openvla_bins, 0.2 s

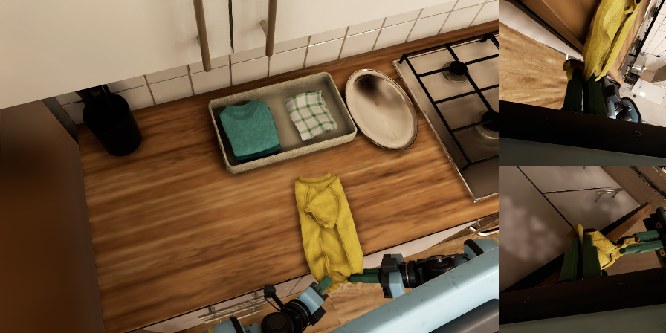R 282 292 1033, -87 16 47, -34 49 -80, 4. L 193 295 987, 63 -34 70, 36 -67 -65, 5. Base. Camera 1944, 1 -42 -91

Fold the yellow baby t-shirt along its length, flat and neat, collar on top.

132 127 122 104 130 132 3 128 128 127 128 128 128 5 128 128 128
